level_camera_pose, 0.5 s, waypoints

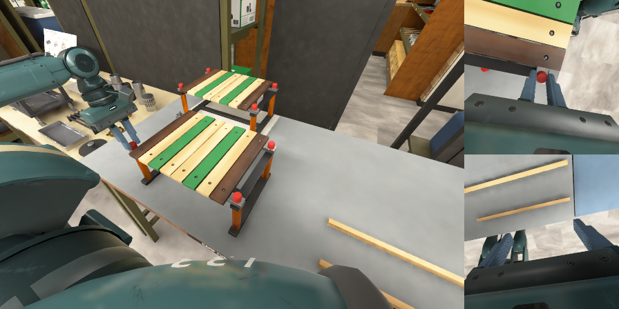R 477 254 -7, 0 100 0, 87 0 -49, 110. L -284 346 399, 22 97 -12, -50 1 -87, 19. Base. Head 30 45. Camera 514, 0 70 71, 100 0 0
R619563248500600500587500451110 L429586350522597488450501413019 B500500500 E500500

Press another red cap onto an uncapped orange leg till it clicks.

R619563249500600500587500451110 L429589350521597488450500413000
